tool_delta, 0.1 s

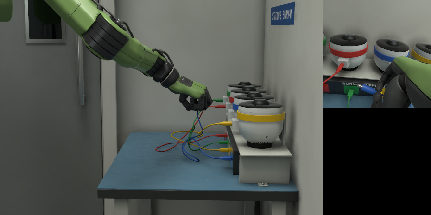R 117 262 1567, 23 90 38, 93 -10 -35, 0, tips 17 38 106, 19 52 108, 7 45 63, -11 43 56. Base. Camera 406, 0 16 99, 100 1 0

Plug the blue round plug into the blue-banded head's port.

R494509500491494530501t503515492i503486491m500500500r500500500 B500500500
